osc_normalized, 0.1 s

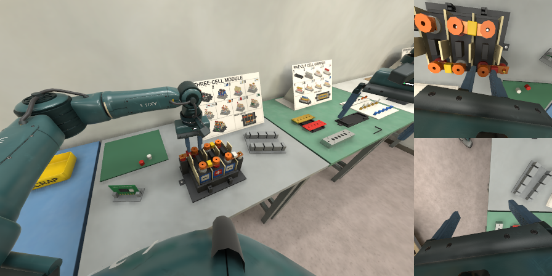R 451 -387 297, -1 -1 -100, 71 70 -1, 110. L 478 94 133, 0 0 -100, -38 92 0, 31. Base. Camera 113 8 505, 75 8 -66, 10 -99 0

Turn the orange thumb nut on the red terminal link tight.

[0.000, 0.000, 0.000, 0.000, 0.000, 0.000, -1.00, 0.002, 0.002, 0.000, 0.000, -0.007, 0.352, 0.43, 0.000, 0.000, 0.000]
